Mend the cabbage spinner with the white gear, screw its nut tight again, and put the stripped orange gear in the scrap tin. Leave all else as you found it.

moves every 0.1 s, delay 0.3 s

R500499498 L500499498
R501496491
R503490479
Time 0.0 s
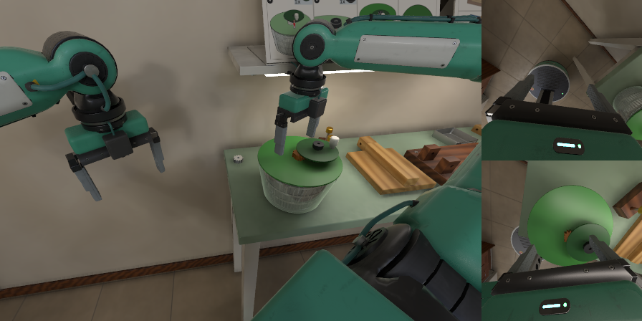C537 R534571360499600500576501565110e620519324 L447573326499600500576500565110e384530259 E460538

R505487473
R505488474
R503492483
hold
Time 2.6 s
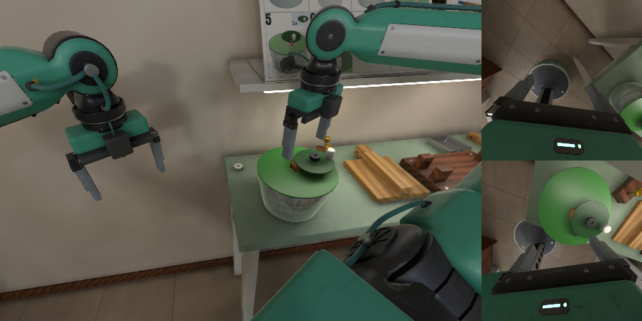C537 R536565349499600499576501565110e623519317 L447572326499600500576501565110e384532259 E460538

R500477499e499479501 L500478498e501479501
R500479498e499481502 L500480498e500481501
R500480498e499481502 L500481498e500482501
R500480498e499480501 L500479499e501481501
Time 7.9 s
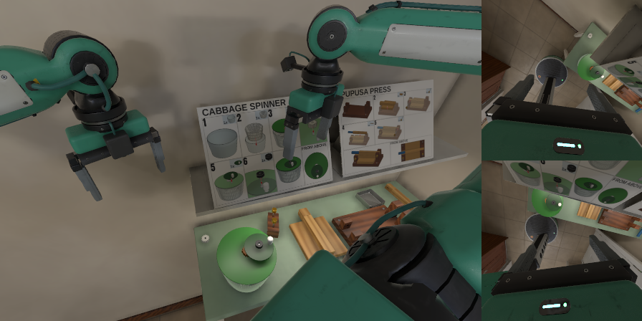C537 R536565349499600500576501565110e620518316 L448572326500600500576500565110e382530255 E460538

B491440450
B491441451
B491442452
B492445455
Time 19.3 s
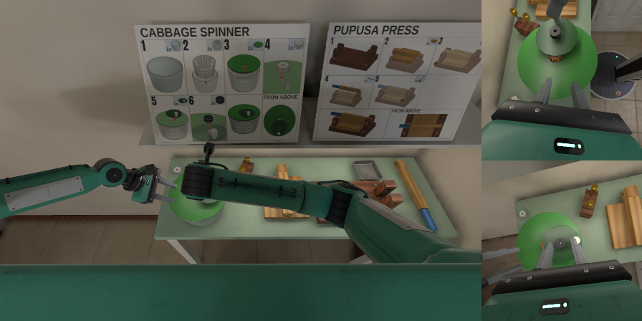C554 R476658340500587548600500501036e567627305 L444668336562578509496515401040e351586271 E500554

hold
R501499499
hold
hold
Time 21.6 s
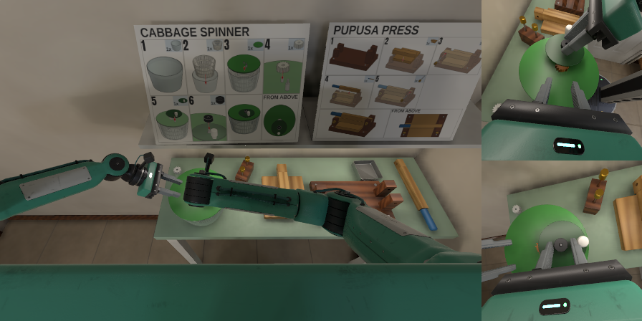C554 R475671342500588548600499501036e566630301 L448668340574567503505500400040e354591273 E500554

R501499497 L501501499
R501499489e502499500 L501509502500501500500
R502499482 L501517505500502500500
R501499486 L502517503
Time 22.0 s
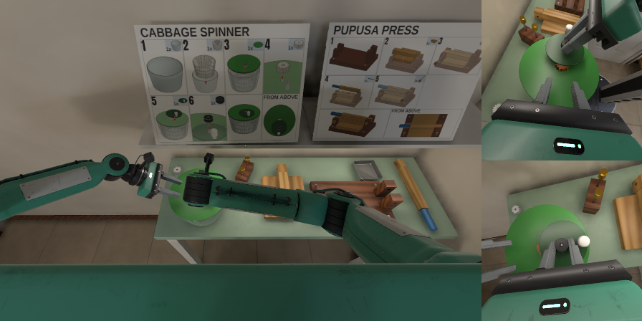C554 R475671342500588548600499500027e566630301 L448668340574567503505500400040e354591273 E500554

L502513500
R501499498 L500507499
L499505497500500501500
hold
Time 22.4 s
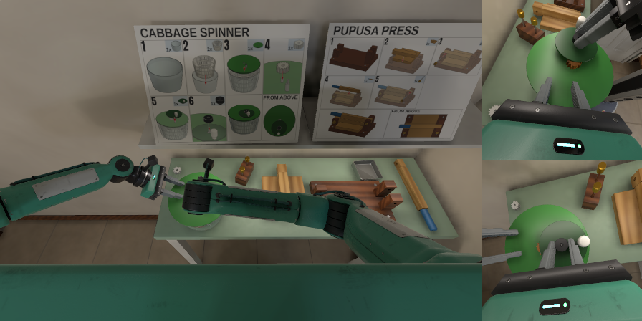C554 R475671337501588548600499500027e566631300 L448675341575567502503500400040e356595274 E500554

L501505498
R501499498500499501510
R501499498500499501505
R501498499499502500500
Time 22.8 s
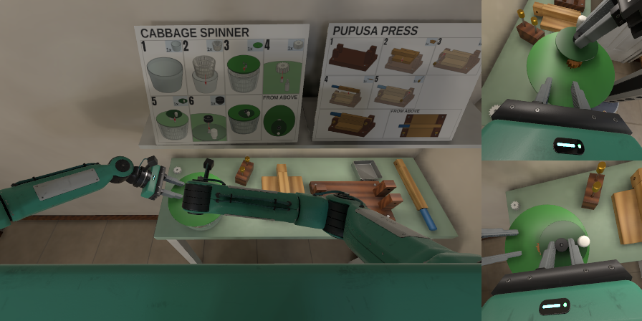C554 R475672337501588548600499500027e566631300 L448675342575566502503500400040e356596275 E500554

R501498501496513500500
R501498501493526502500
R501498500490538504500e467509486
R502499499488547506500
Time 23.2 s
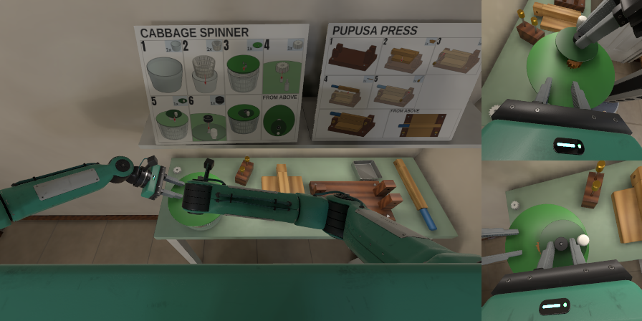C554 R475671337502589546600500496032e566632300 L447675342575566502503500400040e356596275 E500554

R502500499488551508500e466510480
R502500499490551510500
R502500499493551512500
R502501499495550513500e487509481
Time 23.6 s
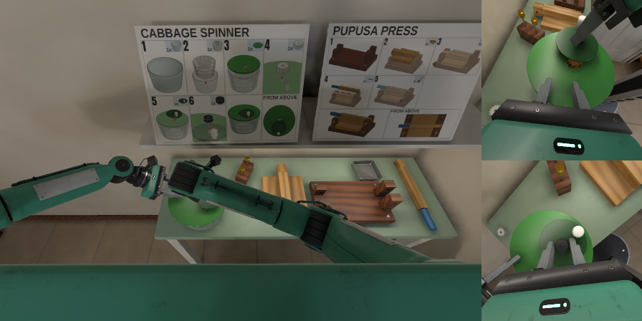C554 R475671337517594528585501447032e553636294 L448675342575566502503500400040e357596275 E500554

R502502499498550514500e502506490
R501503500500547514500e506507488
R501502501500529509500
R500500500500510503500
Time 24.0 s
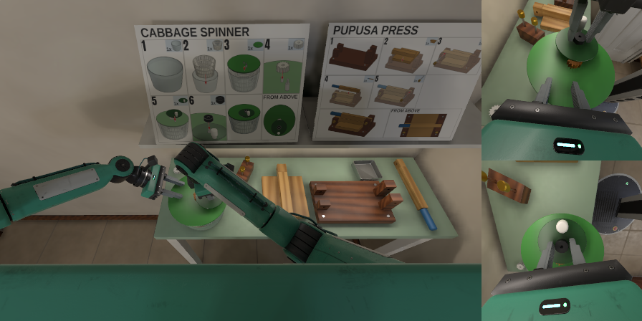C554 R475671336510600502512501401032e543640284 L448675342575566502503500400040e357596275 E500554

hold
hold
hold
hold
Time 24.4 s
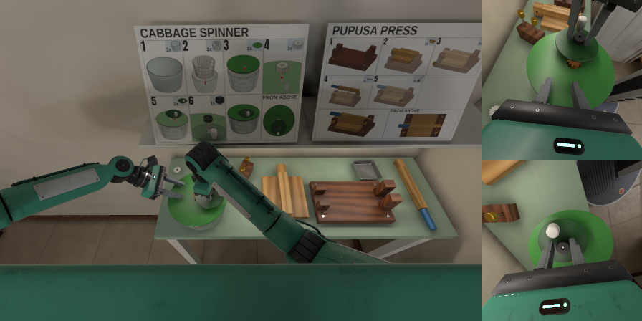C554 R475673337500600500476500403032e544643280 L448675342575566502503500400040e356596275 E500554

R500499499
R498499498500500500468
hold
R500499499
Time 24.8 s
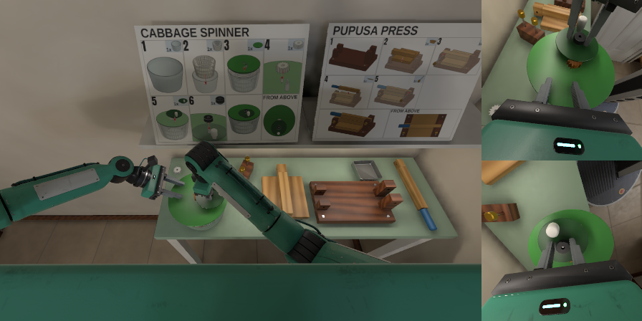C554 R475673336500600500477500403032e544643280 L448675342575566502503500400040e356596275 E500554

hold
R500499499500497500500
R500499499500482500500
R500499499500464500500e515493520
R500499499501452499500
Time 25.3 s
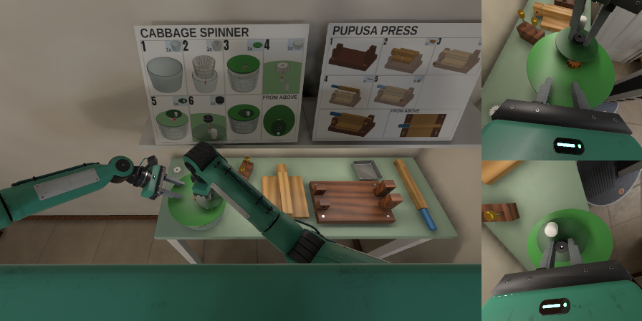C554 R474673336500600500476500403026e543643279 L448675342575566502503500400040e356596275 E500554

R500499499501446499500
R500499499500444499500e519485528
R499500498500444499500
R500500498500444499500
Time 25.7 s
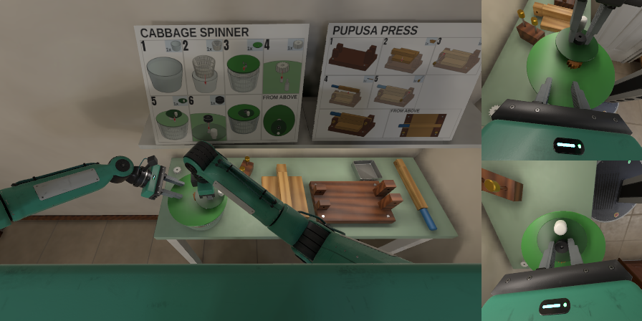C554 R474672336500600501523500403026e549640286 L448675342575566502503500400040e356596275 E500554

R500500499500444499500
R501500499500444499500e512479525
R501500499500444498500
R501500499500444498500
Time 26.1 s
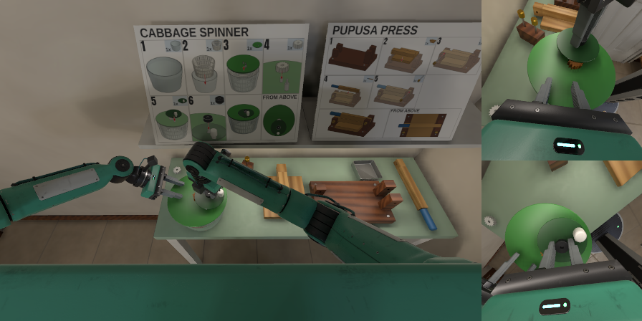C554 R474672336500600501589500454026e557633297 L447675342575566502503500400040e356596275 E500554

R502501498500444498500
R502501498501444499500
R502501499501444498500
R502501499501444498500
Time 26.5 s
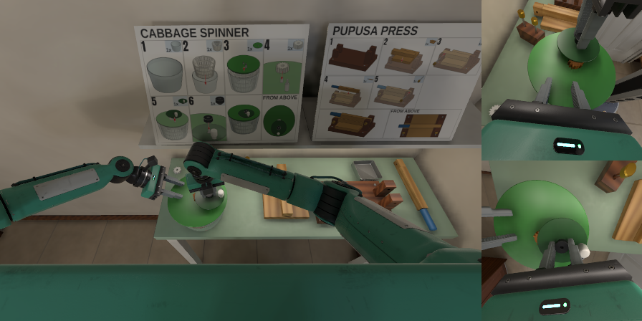C554 R474672336500600500593500538026e562625307 L448675342575566502503500400040e356596275 E500554

R503501499501444498500
R503501499501444498500e502478517
R503501499501446499500
R503501499501459499500
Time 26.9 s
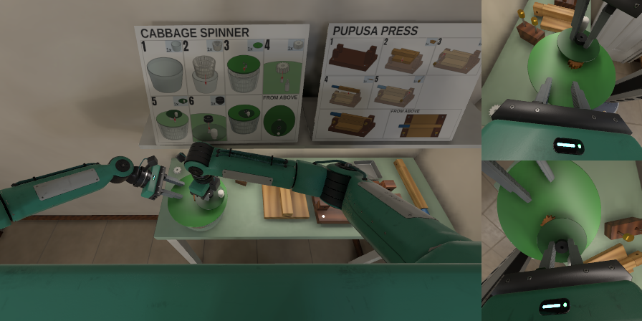C554 R474672336500600500531500595026e564616315 L448675342575566502503500400040e356596275 E500554

R503502500501475499510
R503502500500488499506
R501499500500501500500
R500498500501524501500
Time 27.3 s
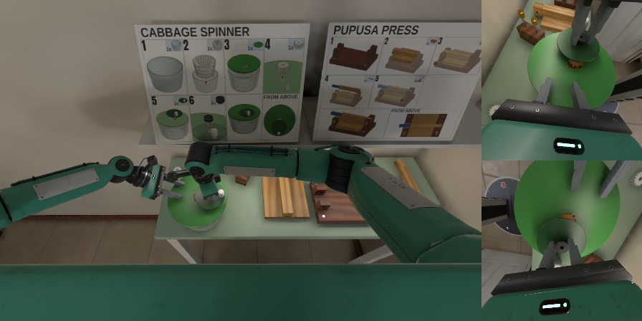C554 R474671336500600500457500590026e565608321 L448675342575566502503500400040e357596275 E500554

R500499500501546501500
R500499499500555501500
R500499499500557501500e496517487
R500499500500557501500
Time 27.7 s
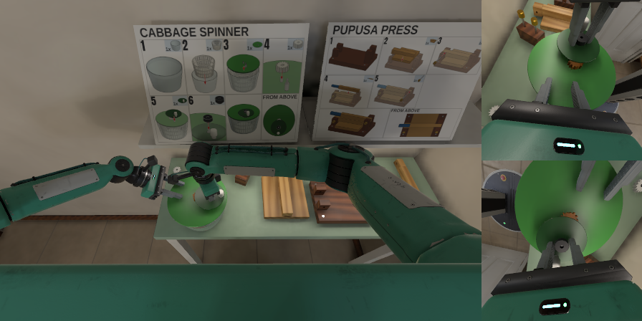C554 R474672336500600500462500593032e565608320 L448675342575566502503500400040e356596275 E500554

R501499501500556501500
R501499500500557501500
R501499500500557501500
R501500500500557501500e492518483
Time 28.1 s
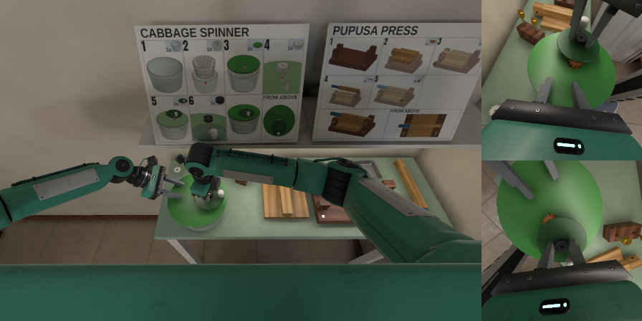C554 R474672336500600501545499589032e564617314 L448675342575566502503500400040e356596275 E500554

R501500500500556501500
R500499500500556501500
R500499499500557501500
R501499499500557501500e486517477
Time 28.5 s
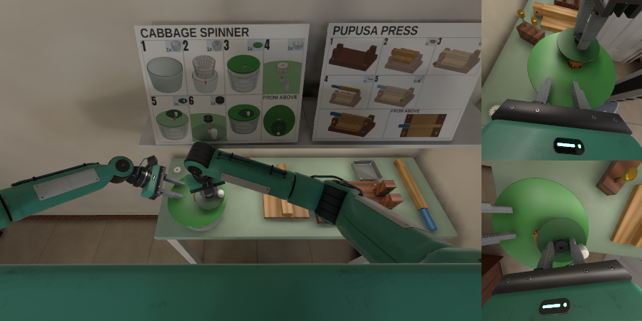C554 R474672336500600500597500522032e562626306 L448675342575566502503500400040e356596275 E500554

R501499500500557501500
R501499500500557501500
R501499500501557501500e481513476
R501499500501557501500
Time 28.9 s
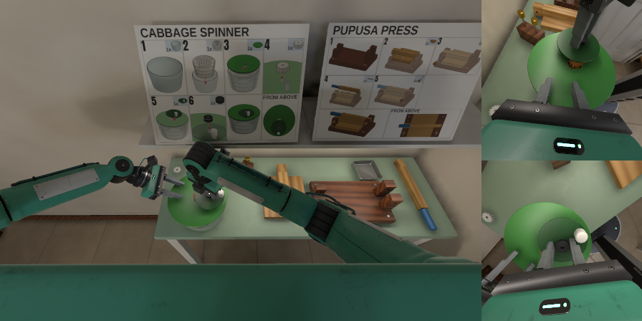C554 R474672336500600500580500440032e556635296 L448675342575566502503500400040e356596275 E500554

R501499500500552501500
R500500500500532500500
R500500500501511500500
hold
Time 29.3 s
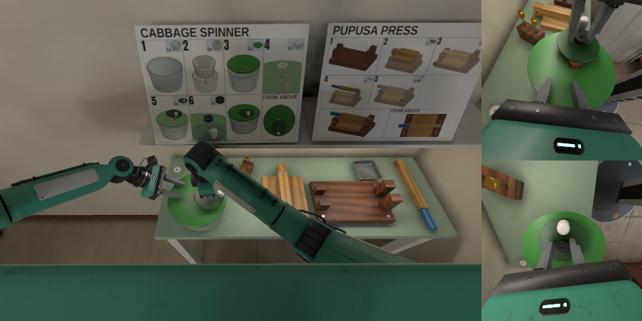C554 R474672336500600500505500400032e548641284 L448675342575566502503500400040e356596275 E500554

hold
hold
R501499498500500500468
hold
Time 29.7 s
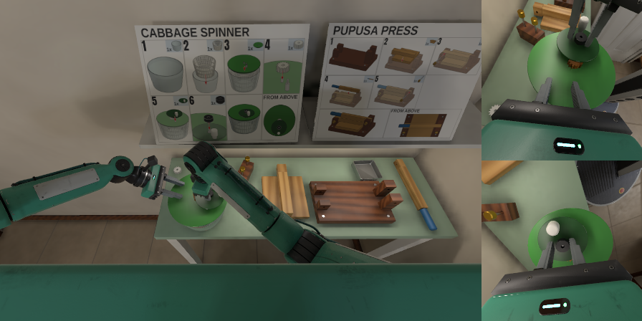C554 R474672336500600501476501403032e544643280 L448675342575566502503500400040e357596275 E500554

R500500499
hold
R500500499500497500500e502498506
R500500499500482499500e509495513
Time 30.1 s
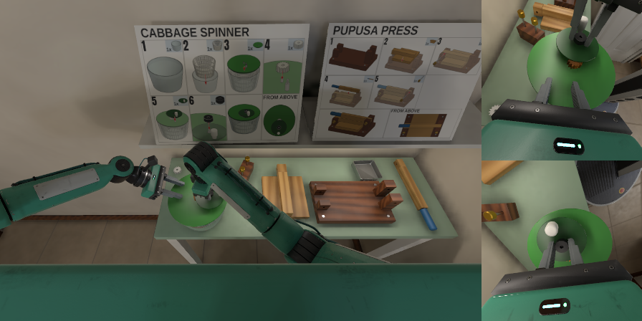C554 R474672336500600501476501403027e544643279 L448675342575566502503500400040e357596275 E500554

R500500499500464499500
R500500499500453499500
R500500499500447499500e519487527
R500500499500444499500
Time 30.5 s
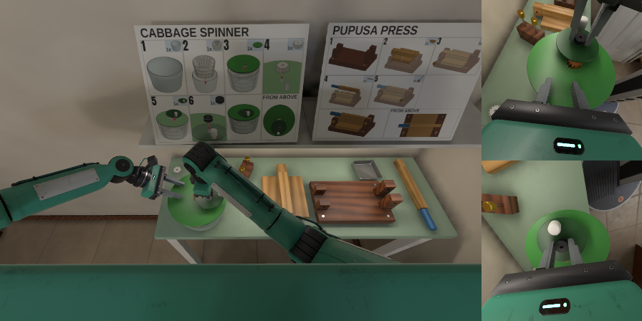C554 R474672336500600501496501400027e546642282 L448675342575566502503500400040e356596275 E500554

R500500499501444499500
R500500499501444499500
R500501499500444499500e514481526
R500501499500444499500
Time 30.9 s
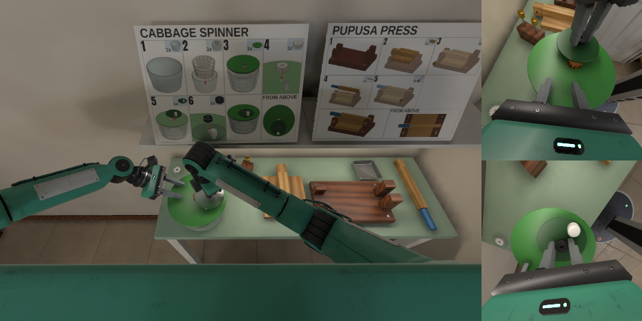C554 R474672336500600500570500428026e553637293 L447675342575566502503500400040e356596275 E500554

R501501499500444499500
R501501499500444499500
R501501499501444498500
R501501499501444498500
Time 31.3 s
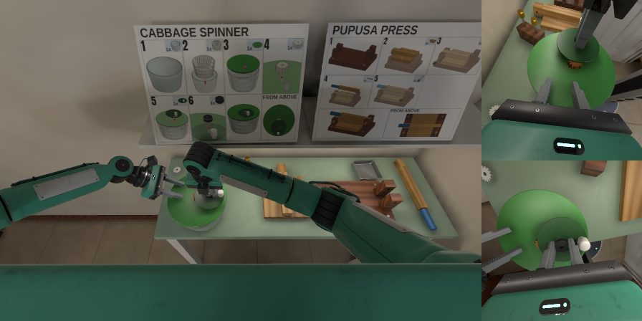C554 R474672336500600500600500506026e560629304 L447675342575566502503500400040e356596275 E500554

R501502499500444499500e504477519
R502502499500444499500
R502502499501444498500
R502502500501443498500
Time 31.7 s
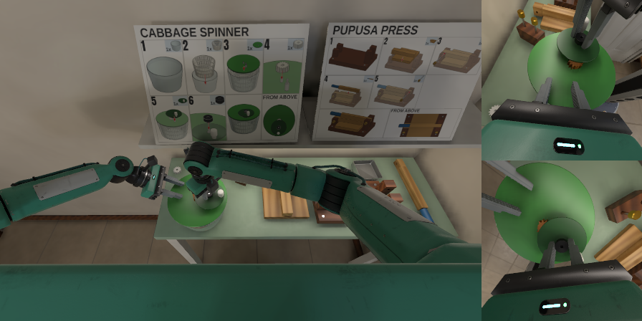C554 R474671336500600500560500580026e563620312 L447675342575566502503500400040e356596275 E500554

R502502500501446498500
R502502500501459499500
R502502500501475499510
R502502500501488499506
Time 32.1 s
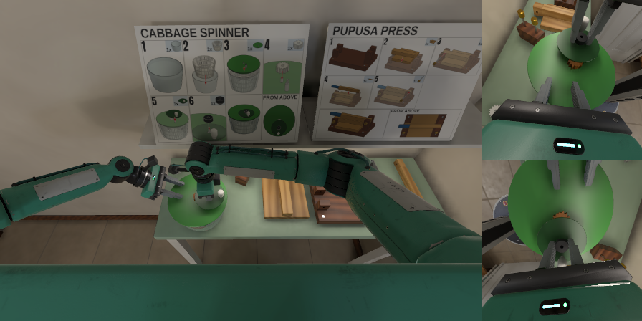C554 R474671336499600500479500598026e565611319 L448675342575566502503500400040e356596275 E500554

hold
hold
R500499499501504500500
R500499499500524501500
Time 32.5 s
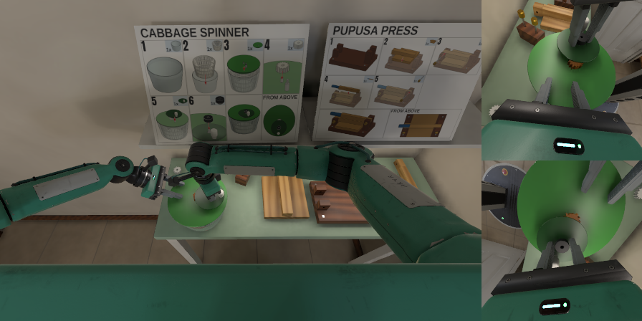C554 R474672336500600500447500585032e565607321 L448675342575566502503500400040e356596275 E500554

R500499499500546501500
R501499500500556501500e498517489
R501499500500557501500
R501499499500556501500
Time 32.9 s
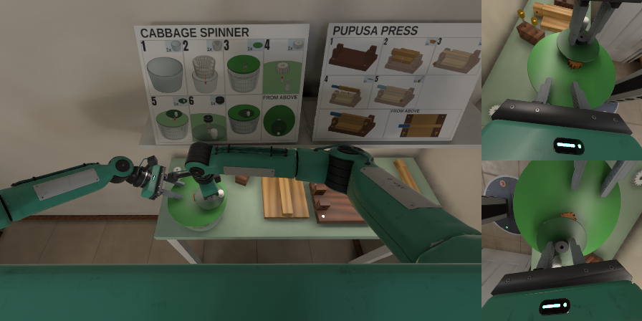C554 R474672336500600500471500596032e565608320 L448675342575566502503500400040e356596275 E500554

R500500499500557501500
R500499499500557501500
R501499499500557501500e493518484
R501500500500557501500
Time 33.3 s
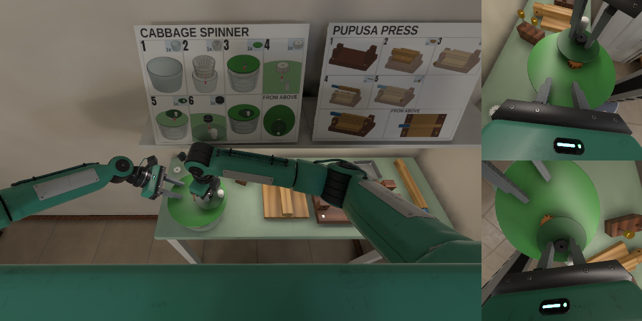C554 R474672336500600500554500584032e564617314 L448675342575566502503500400040e356596275 E500554

R501500500500557501500
R500499499500556501500
R500499500500556501500e487517479
R501499500500557501500
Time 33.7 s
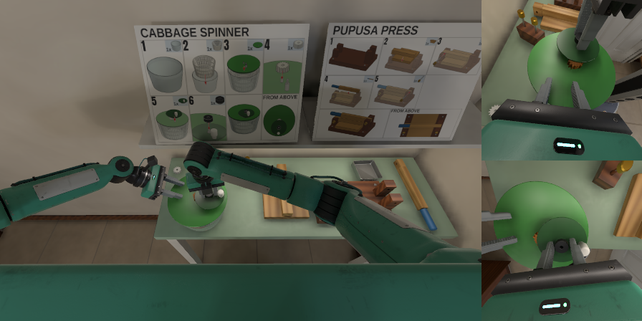C554 R474672336500600500599500511032e562626306 L448675342575566502503500400040e356596275 E500554

R501499499500557501500
R501500499500556501500e483515476
R501499500500557501500
R501499500500557500500
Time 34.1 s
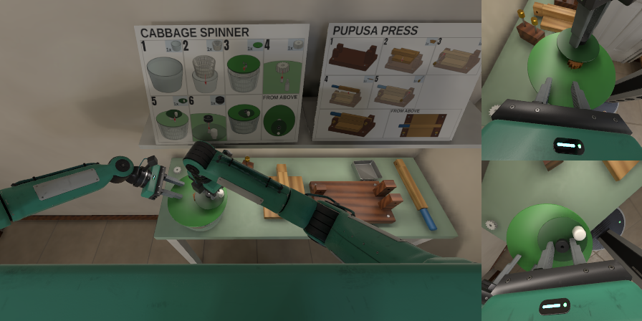C554 R474672336500600500573500431032e556634296 L448675342575566502503500400040e356596275 E500554

R501500499501553500500e479509477
R501500499501532500500
R501499500501511500500
hold
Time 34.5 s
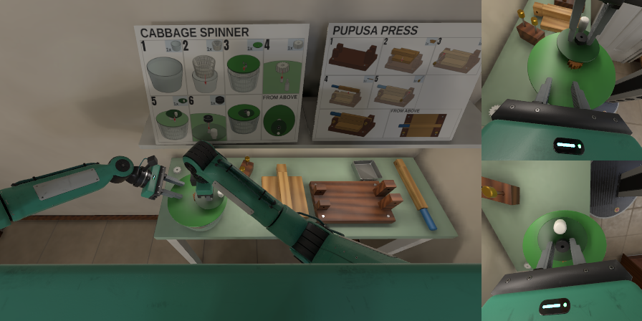C554 R474672336500600500495500400032e547641284 L448675342575566502503500400040e356596275 E500554

hold
hold
hold
R500499499500500500468
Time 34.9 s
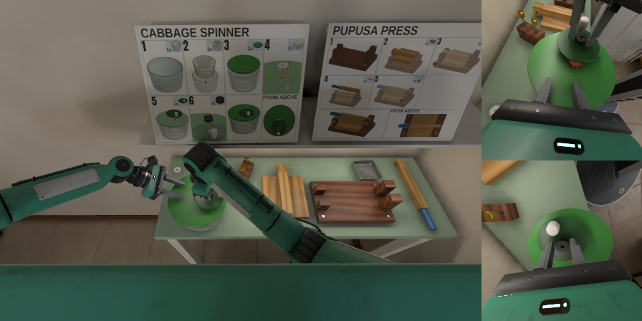C554 R474672336500600501476501403032e545642281 L448675342575566502503500400040e356596275 E500554

hold
hold
hold
R501500500500490500500
R501500500500473500500
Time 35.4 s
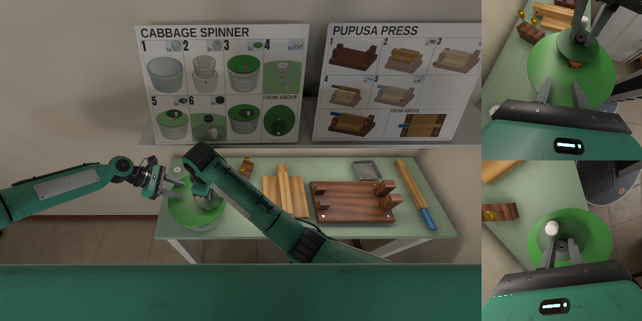C554 R474672336501600501476501403026e545642281 L448675342575566502503500400040e356596275 E500554

R501500500500458500500
R500500499500449499500e519488527
R500500499500445499500
R500500499500443499500
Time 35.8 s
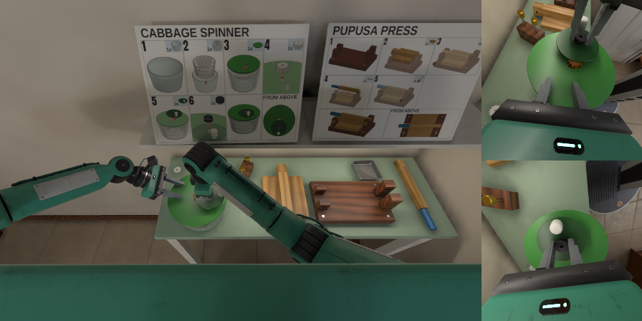C554 R474672336500600501504501400026e547641283 L448675342575566502503500400040e356596275 E500554

R500501499501444499500e516482527
R501501499501444499500
R501501499501444499500
R501501499500444499500
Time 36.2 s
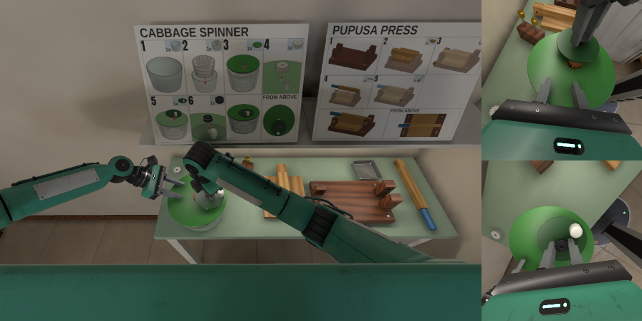C554 R474672336500600500577500437026e554636294 L447675342575566502503500400040e356596275 E500554

R501501499500444499500
R501502499500444499500
R501502499501444498500e506478521
R501502499501444498500
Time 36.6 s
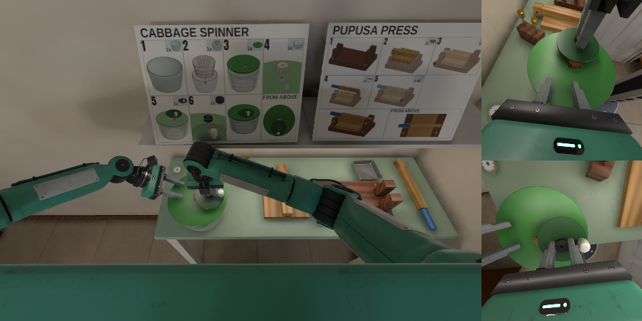C554 R474671336500600500599500517026e561627305 L447675342575566502503500400040e356596275 E500554

R501502499500443498500
R501502499500443498500
R501503499500444499500
R501503499501444499500
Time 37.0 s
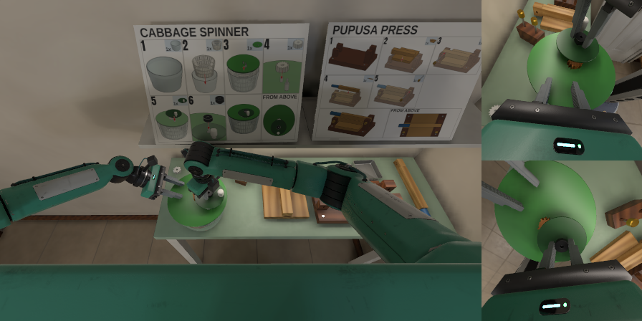C554 R474671336500600501551500586026e564618314 L447675342575566502503500400040e356596275 E500554

R501503499501452499500
R501503499501467499500
R501503499501482499510
R501503499500493499506
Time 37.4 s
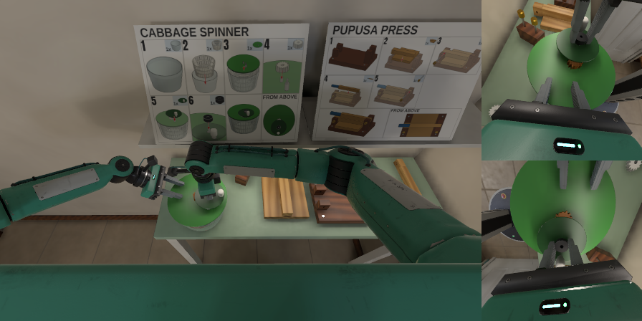C554 R474671336500600500469500595026e565609320 L447675342575566502503500400040e356596275 E500554

hold
hold
R500498499501513501500
R500499499501536501500e500509494
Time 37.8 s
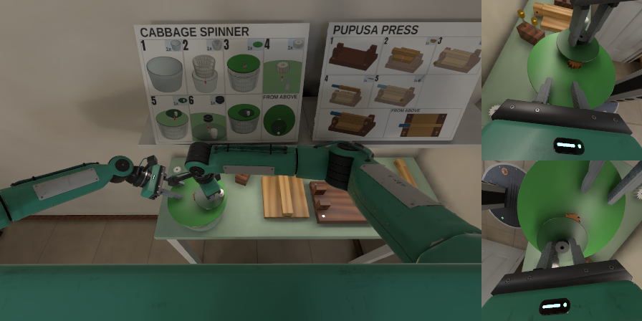C554 R474672336501600500447501585032e565606322 L448675342575566502503500400040e356596275 E500554

R501499499500552501500
R501499499500557501500
R501500499500557501500
R500499499500557501500
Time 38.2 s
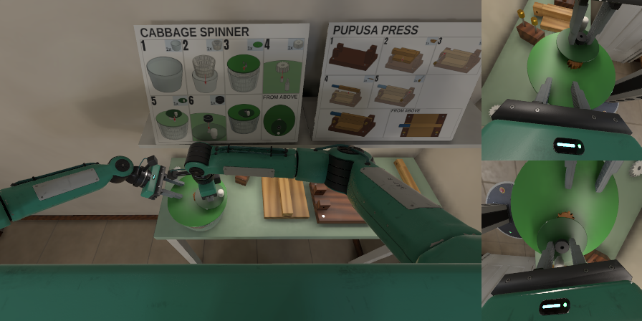C554 R474672336500600501481499598032e565608320 L448675342575566502503500400040e356596275 E500554

R500499500500557501500e495518485
R500500500500557501500
R501500500500556501500
R501499499500556501500
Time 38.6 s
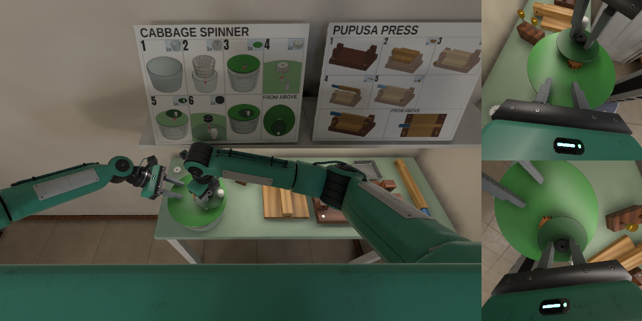C554 R474672336500600500564500577032e564618314 L448675342575566502503500400040e356596275 E500554

R501499499500557501500e490518481
R501499499500557501500
R501499500500557501500
R500499500500557501500
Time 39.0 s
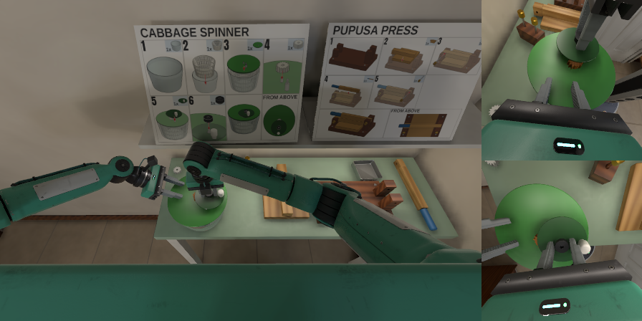C554 R474672336500600500600500501032e561627305 L448675342575566502503500400040e356596275 E500554

R501500500500556501500e484515477
R501500499501556501500
R501499500501557500500e480513475
R500499499500557501500
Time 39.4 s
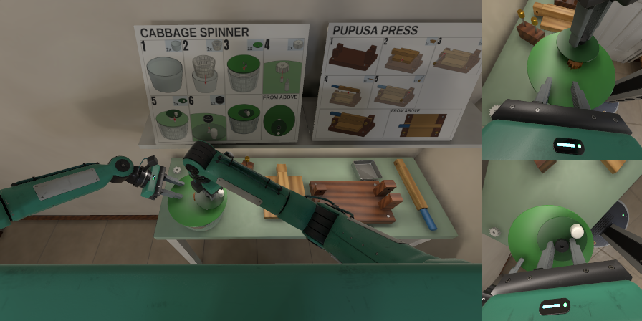C554 R474672336500600500565500424032e555635295 L448675342575566502503500400040e356596275 E500554

R501499499500544501500
R501499499500520500500
Re499499502
R501500500
